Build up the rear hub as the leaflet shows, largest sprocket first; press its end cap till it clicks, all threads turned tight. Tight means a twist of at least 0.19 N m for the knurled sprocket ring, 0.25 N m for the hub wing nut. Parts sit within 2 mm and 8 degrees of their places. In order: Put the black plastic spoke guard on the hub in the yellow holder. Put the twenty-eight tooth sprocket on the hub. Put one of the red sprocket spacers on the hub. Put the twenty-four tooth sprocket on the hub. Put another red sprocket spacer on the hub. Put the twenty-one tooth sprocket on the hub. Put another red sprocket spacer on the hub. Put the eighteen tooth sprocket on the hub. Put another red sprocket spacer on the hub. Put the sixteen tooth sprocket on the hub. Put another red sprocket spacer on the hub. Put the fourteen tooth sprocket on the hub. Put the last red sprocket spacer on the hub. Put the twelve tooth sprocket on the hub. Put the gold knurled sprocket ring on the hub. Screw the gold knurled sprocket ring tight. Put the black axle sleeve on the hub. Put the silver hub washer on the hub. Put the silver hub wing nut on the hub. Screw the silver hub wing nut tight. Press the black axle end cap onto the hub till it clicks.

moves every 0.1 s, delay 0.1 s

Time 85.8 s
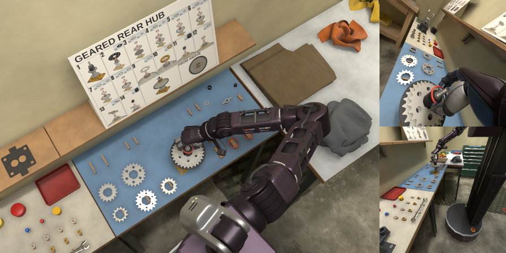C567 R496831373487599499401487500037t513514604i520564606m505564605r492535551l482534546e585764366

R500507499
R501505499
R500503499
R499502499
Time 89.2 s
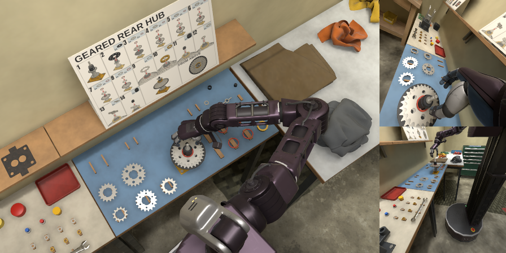C567 R496819373499600498400499500050t513508605i520571606m505570605r492534555l482533550e583761368

hold
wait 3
Rt500498500i499502500m500496499
Rt500493501i497509501m499485491
Rt500486500i495514500m499469474
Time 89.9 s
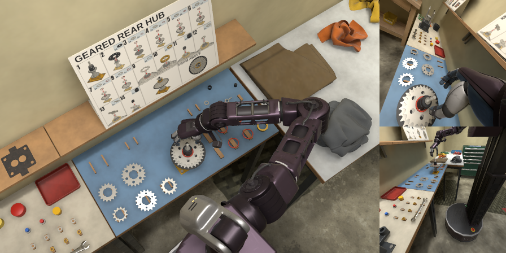C567 R496818373499600497400499500050t513508605i520571606m505569605r492534555l482533550e583760368

Rt500485499i495514498m500472466
Rt500489498i495509498m501484469
hold
hold
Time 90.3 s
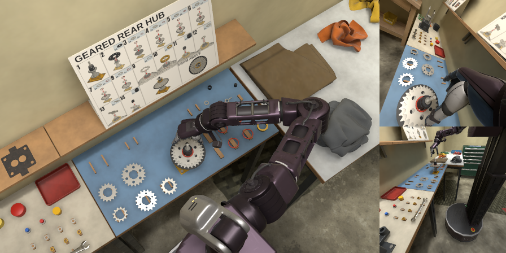C567 R496818373499600497400499500058t513492604i514588604m505537570r492534555l482533550e583760368

Rm500500497
R498500498t500505501i500495501
R493503496501504500500t500510499i500489496
R486508494501507500500t500512494i500488491
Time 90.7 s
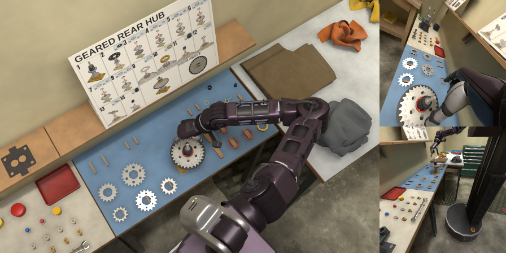C567 R495818373499600498400499501055t513493604i513584605m505536562r492534555l482533550e583760368

R478515490500509500500t500513488i500491488
R472520487500510499500t500511488i500491489
R467524485501511499500t501512492i501490494
R465525484501511500500t500503499i500498500
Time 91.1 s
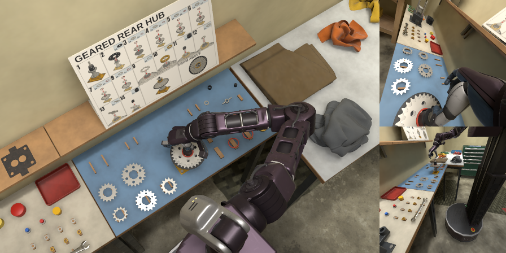C567 R486825369500600498401500515031t513509593i513568593m505536562r492534555l482533550e576769369

R463527483501512500500t500510498i501490497m500500498r500500499l500500499e464539495
R462528483501512500500t500502499i501497499m500501500r500500501l501500500
R461531482501513500500t501510497i502489496m500500499r500500499l501500499
R463532483501513500500t501500500i500502501m500500501r500500501l500500501
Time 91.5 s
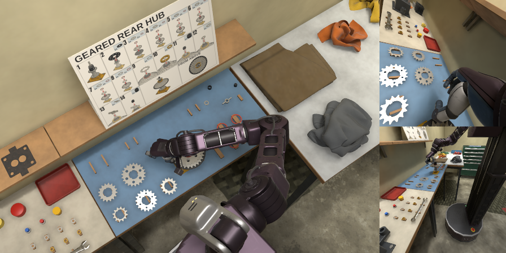C567 R470837362499600499405500531019t513517591i514560591m505537561r492534555l482533549e561786367

R465534483501513499500t500501500i500497500r500500499l500501500
R468534484501513499500t500497501i499505502r500500501l500500501
R473530487501514500500
R480525491501513500500t500498500
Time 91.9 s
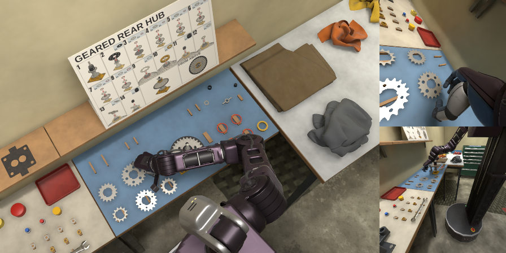C567 R456851356500600499413501549018t514518591i514560591m505537562r492534555l482533550e545800358

R488520494501509500500i500501500
R494514496
R497507498501500500500
R499503499
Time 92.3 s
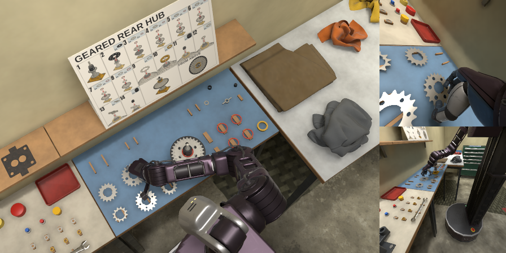C567 R451858354500600500419500558020t514517591i514562592m505537562r492534556l482533550e538807351

hold
hold
R500506499
R500513499
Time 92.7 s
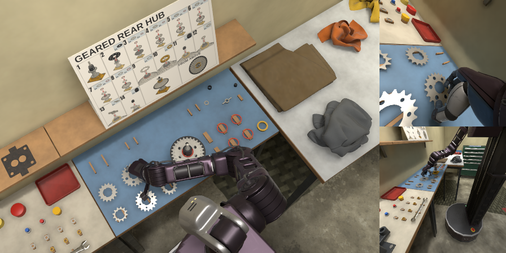C567 R451859354500600500418500558020t514517591i514562592m505537562r492534556l482533550e537807350

R500516499
R499515499
R500510500
R500506500
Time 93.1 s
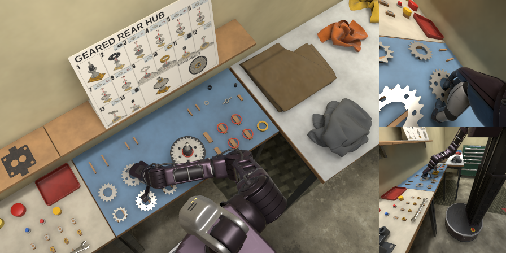C567 R451865354500600500418500557020t514516591i514562592m505537562r492534556l482533550e537808348

hold
hold
hold
Rt500505500i500495500
hold
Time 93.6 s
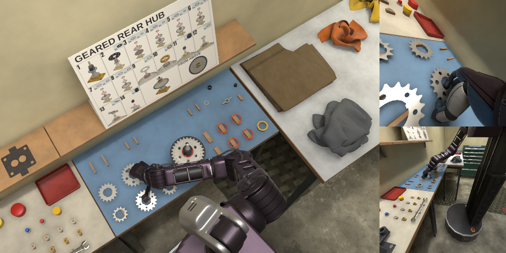C567 R451866354500600500418500558020t514517591i514562592m505537562r492534556l482533550e537808348

Ri501495500
Ri501495500
Rt500497500i500499500
Rt500502499i500496498r500500499l500500499
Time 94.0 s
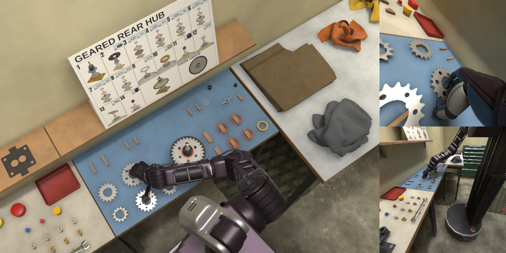C567 R451866354500600500418500558013t514520591i515556592m505537562r492534556l482533550e537808348

Rt501508497i501492496m500500497r500500497l500500498
Rt501511496i502489495l501500498
Rl501500498
Rt501510497i501491497m500500497r500500498l501500498
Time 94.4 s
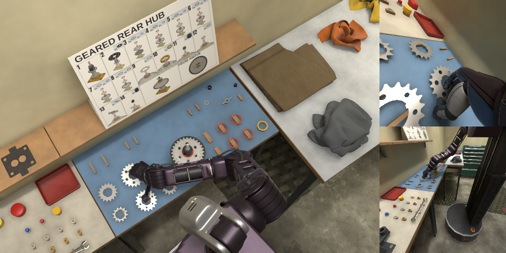C567 R451866354500600500418500558010t514522590i515553590m505537559r492534553l483533548e537808348

Rt501511496i501490496r500500498l500500498
Rt502511496i502490497m500500497r500500498l500500498
Rt501507498i501494499m500500497r500500498l500500498
Rr500500498
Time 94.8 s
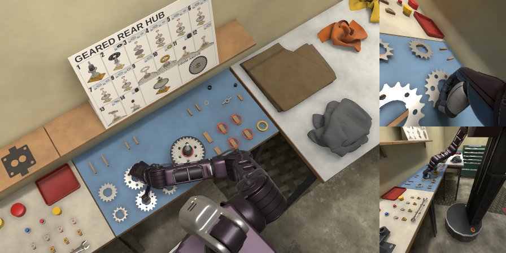C567 R451866354500600500418500558000t515533587i517543587m505536556r492533551l482533546e537808348

Rt499498504i499500505m500500507r500500505l500500505
Rt499500503l500500505
Rt500502502i500499502
R500500499t500491502i499512500
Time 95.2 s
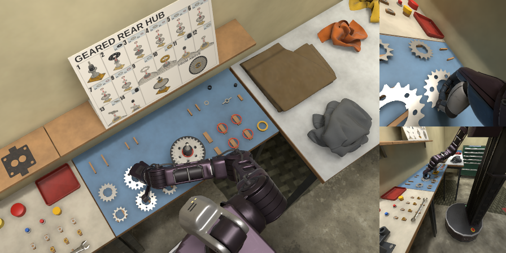C567 R451866354500600500418500557000t515533589i516543592m505536561r492533555l482533550e537808348

R500498499t500482500i498518499
R500496499t499480500i498517500
R499493500t499484501i498512500e500496505
R500491499t499497500i499504500
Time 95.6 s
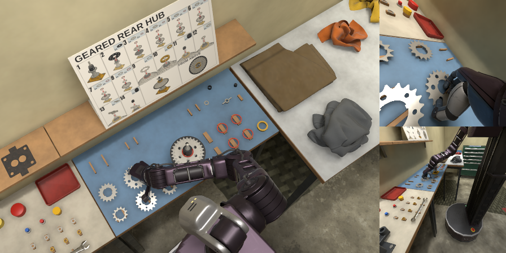C567 R451865354500600500418500558020t514516590i514561592m505536562r492533555l482533550e537808348

R501490497t500502500
R503489496t500504500i500499500
R503489495
R503491495
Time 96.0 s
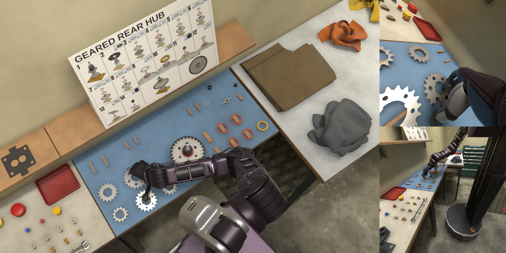C567 R452860353500600500418500558021t514516591i514563592m505536562r492533555l482533550e538807350

R501495497
R500498499
hold
hold
R501507499500498500500
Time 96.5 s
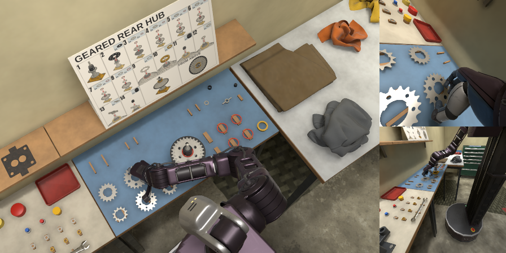C567 R453858353500600500418500558021t514516591i514562592m505536562r492533555l482533550e539807350

R502514498500496500500
R502517498500496500500
R501515499
R500511499
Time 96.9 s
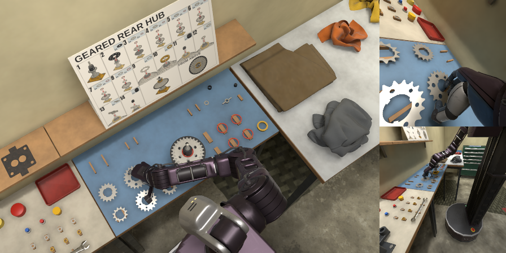C567 R454863352500600500416500554021t514516591i514562592m505536562r492533555l482533550e539807350

R500506499
hold
hold
Rt500503500i500495500
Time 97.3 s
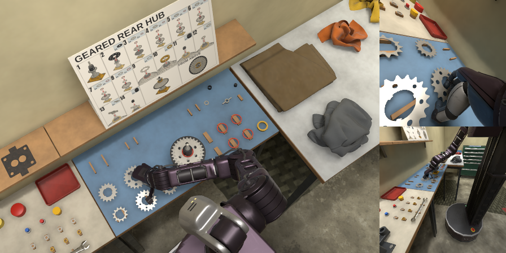C567 R454866352500600500416500554021t514516591i514562592m505536562r492533555l482533550e539808349

hold
Ri500495500
Rt501503500i501495500
Rt501503500i501495500
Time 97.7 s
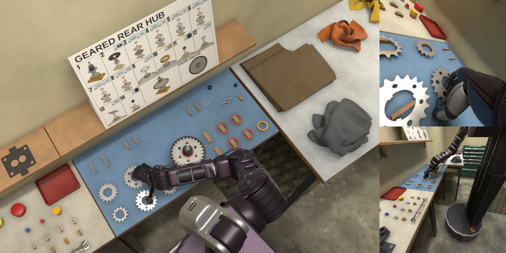C567 R454866352500600500416500554015t514519591i514557592m505536562r492533555l482533550e539808349

Ri500500499
Rt500503498i501496498m500500499r499500499
Rt500507497i501492496m500500497r500500498l500500498
Rt500510496i502488495r500500497
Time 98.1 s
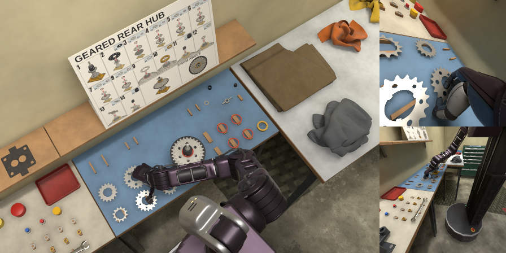C567 R454866352500600500416500554013t514521590i515556591m505537562r492533555l482533550e539808349

Rm500500497l501500498
Rt501512496i502488495m500500497r500500498l501500498
Rr500500498
Rm500500497r500500498l500500498
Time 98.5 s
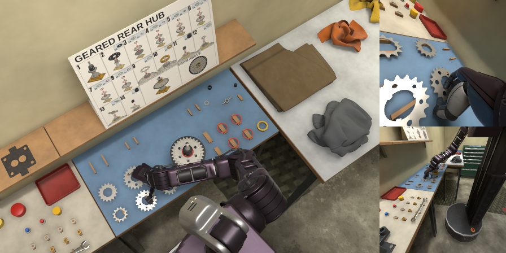C567 R454866352500600500416500554011t514522590i515554591m505537558r492533552l483533547e539808349

Rr500500498l500500498
R499496499
R500492499m500500498r500500498l500500498
R501487499502499504500
R503482498504498508500
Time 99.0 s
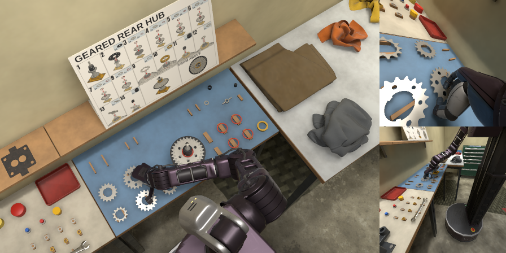C567 R454865352500600500416500554011t514522591i514555592m505537555r492533550l482533545e540808349

R508476496505497510500m500501499r499501499l500501499
R514470495506497510500e528494506
R522464494506497511500
R530460494506497511500
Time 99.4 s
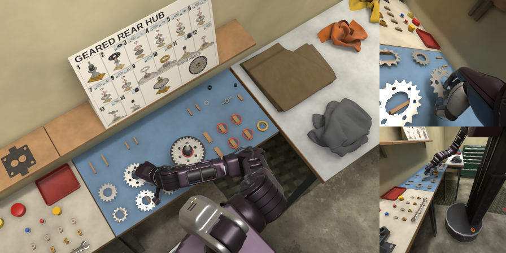C567 R457855352487599507415485550011t514522591i514555592m505537553r492534548l482534543e548806350

R534459495506497511500m500500499r500501499l500501499
R537459497506496511500
R539461500506496511500
R539463504506497511500e551463505
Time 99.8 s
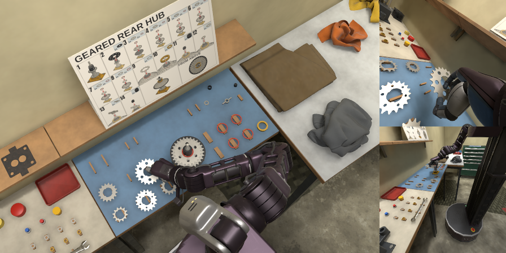C567 R470838350471595514416468544011t514522591i514555592m505538553r491535547l482535543e568800352

R540465509506497511500e550454505
R541469514506497510500r500501500e548445506
R539478519504498507500
R535487525
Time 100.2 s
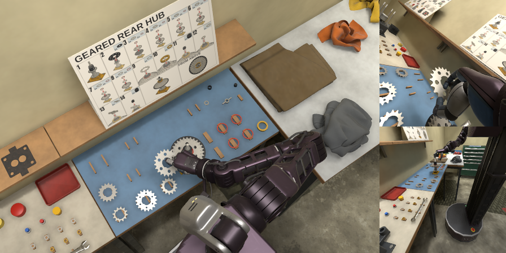C567 R489821355455587521421450536011t514522591i514555592m505538552r492535547l482535542e592775354

R527500527
R520510527
R514515523
R509517517500500499500
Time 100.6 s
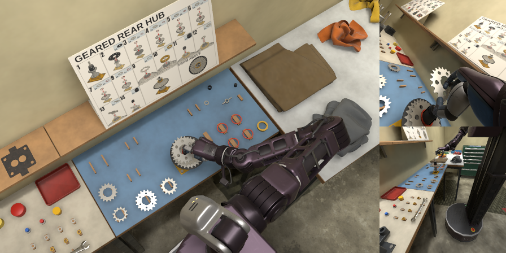C567 R499821364454586521422449536011t514522591i514555592m505538552r492536547l482535542e596764356

R505516511
R502513507
R500507503
hold
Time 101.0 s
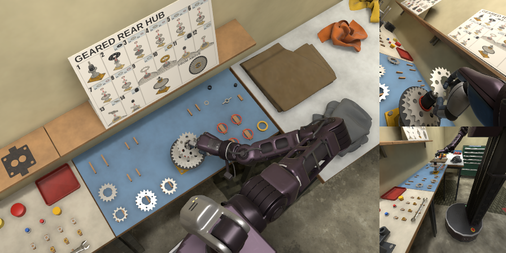C567 R502828370454586521421450535011t514522591i514555592m505538552r492536547l482535542e596765355

R499500499
hold
hold
R499502500500500501500
R499504500500500502500
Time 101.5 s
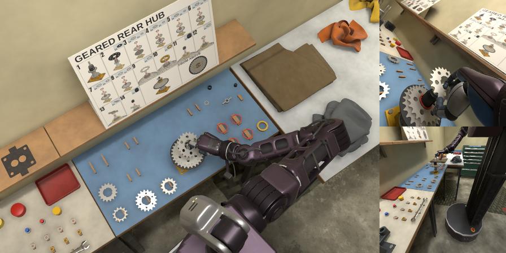C567 R502829370454586521421450536011t514522591i514555592m505538552r492536547l482535542e596765355

R499506499
R499506499501499501500
R499508500
R498512500500500501500
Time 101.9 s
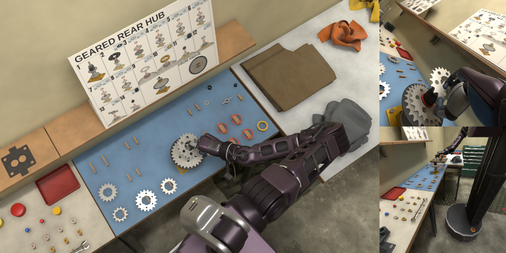C567 R502831370452585521422448535011t514522591i514555592m505538552r492536547l482535542e597768353

R498513499e498511496
R499513499
R499510500500500499500
R499507500
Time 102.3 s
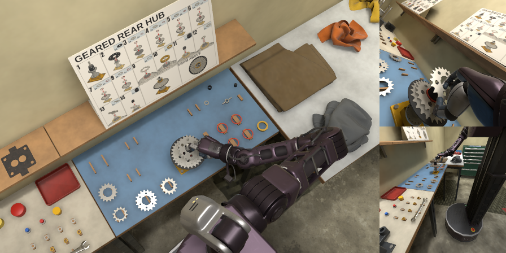C567 R502836370451585521423447535011t514522591i514555592m505538552r492536547l482535542e596773351

R499505500
R498505500t501508497i502490496
R498504500t500503499i500496499
Rt500499500i500501500
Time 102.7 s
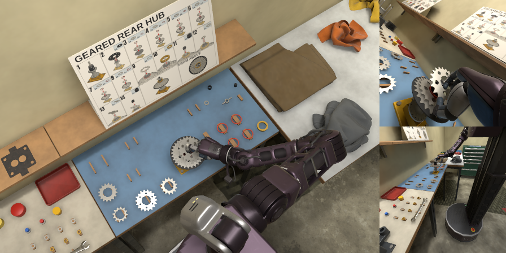C567 R503838370451585522423447535011t514522591i515555591m505538552r492536547l482535542e596775350

Rt499496500i499503500
Rt499495499i499504500
hold
Rt500499500i499504501
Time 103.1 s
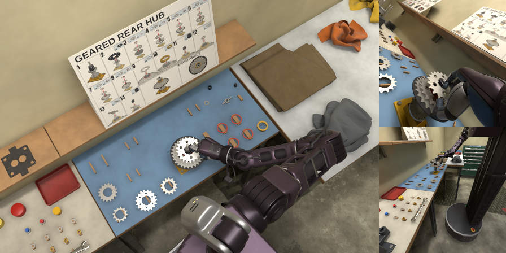C567 R503838370451585522423447535016t514518591i514556591m505538552r492536547l482535542e596775350

Rt500501500
Ri499505502
R498502500
R499502499i499506502
R499502500
R498501500i499505502
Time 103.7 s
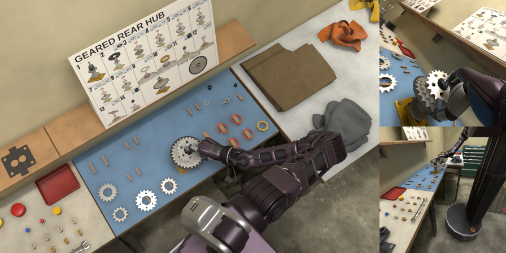C567 R503839370451585522423447535017t514518590i514558591m505538552r492536547l482535542e596775350

R498495501499500497500
R498489501498500494500
R498485501497500493500i499505502
R499484499497500492500m500500501
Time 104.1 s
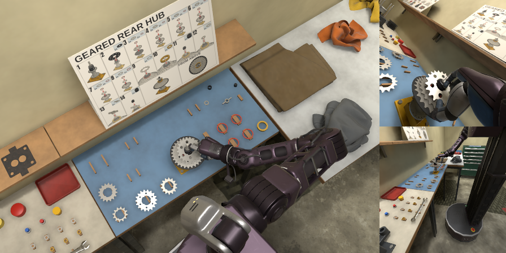C567 R503837370454587520421450536018t514518590i514560592m505538552r492536547l482535542e596772352

R501482498496500491500
R503481497496500490500
R505480495496500489500
R508480494496500489500i500499499m500499502r500499502l500500502
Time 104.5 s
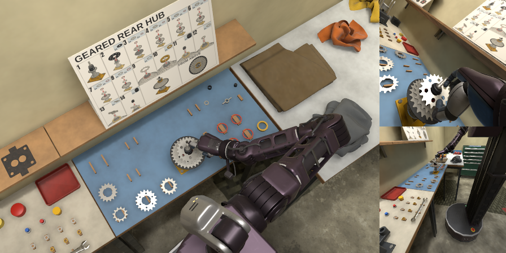C567 R505830369465592516416462538020t514518590i513563593m505538553r492536547l482535542e595761358

R506487496497500493500i500497498m500500505r500498505l500499502
R502495498m500500505r500500504l500498505
Ri500498499m500500505r500500503l500499503
Ri500499500m500499504r500500502
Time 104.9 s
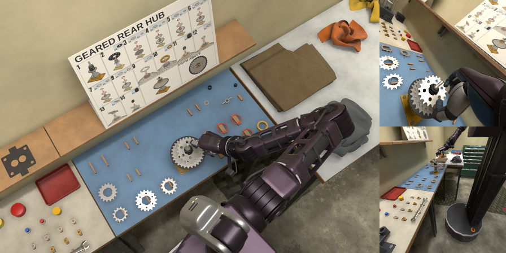C567 R508825367474596512413472540019t514518590i514562591m505537557r492534551l482534545e595753360

Rl501500501
Rt501499503i500503505m500500505r500500502l501500501
Rt501491511i501512512m499502519l500500501
Rt500480514i502521513m499519536r500500502l500500501
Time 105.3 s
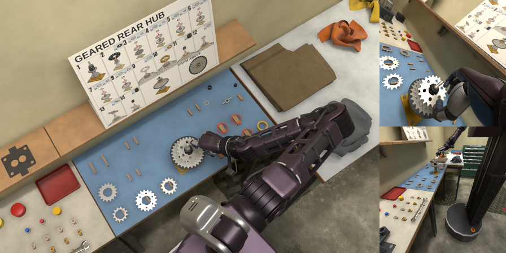C567 R508825368474596512413472540018t514518591i514562593m505536562r492534553l482533548e595753360

Rt501475509i505521507m500546538l500500501
Rt499480502i505514501m501545524l500500501
Rt498490499i504507499m501534507l500500501
Rm501516499
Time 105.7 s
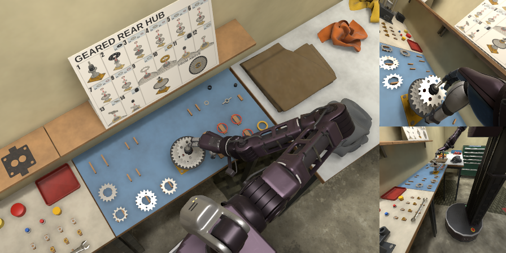C567 R508825368474596512413472540074t515493604i518586605m505574606r492534555l482533549e595753360

Rm500507499
R498500500500499499500t500509501i500495501m500494500l501500501
R493497502501498498500t500516501i500488501m500488500
R486495504502497497500i500487501m500488500
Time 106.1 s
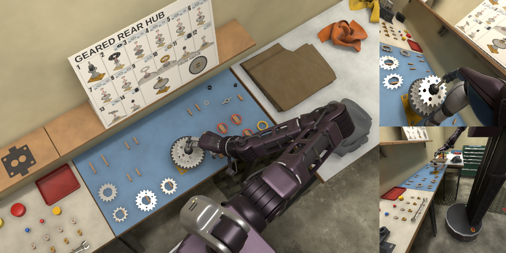C567 R508825368475596511412472540081t513492604i520588605m505587605r492534555l482533550e595753360

R477494507502495495500t500511500i500489500m500488500
R473496508503494494500i500491500m500495500
R479503505503493493500t500504500i500497500m500495500
R489511502503493494500i500501500m500499500
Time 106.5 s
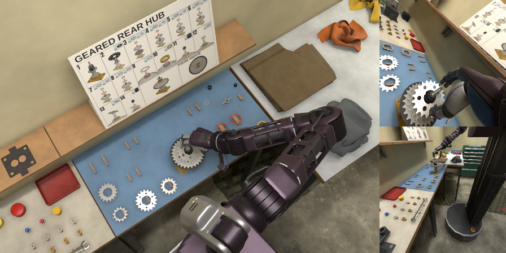C567 R500823370480597513409477533052t513508605i520572606m505572605r492534555l482533550e592760361

R496513500t500507500i500499500m500496500l500500499
R499513499501499499500t500501500i500497500m500498500l500499500
R500511499t500507499m500496499l500500499
R499508499t500497500m500499500l500500501
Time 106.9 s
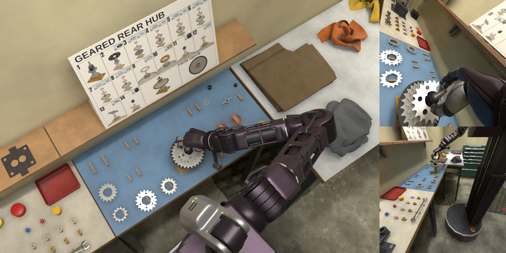C567 R497828371485598514405481527044t513513605i520570606m505569605r492534555l482533550e589766362

R499506499
R499506499m500501500
R499505500m500501500
R499504500
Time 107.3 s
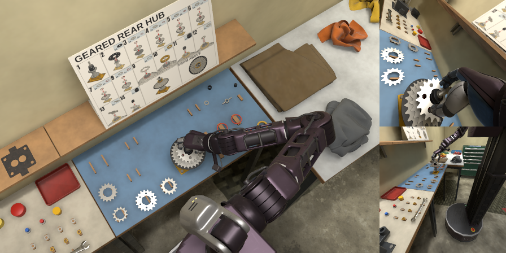C567 R497831371485598514405481527045t513510605i520569606m505568605r492534555l482533550e588768361

R498503501
R497502502
R496502503m500501501
R496502503
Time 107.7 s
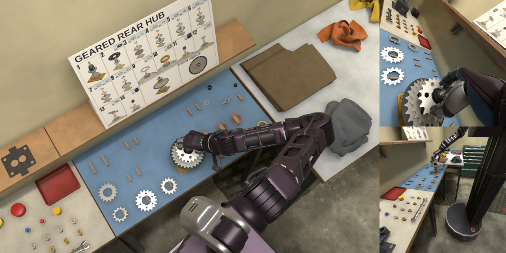C567 R497832371484598515406481527046t513510605i520568606m505568605r492534555l482533551e588769361

R496501503
R497500502
hold
R498500501500500499500t500496500i501506500m500505500
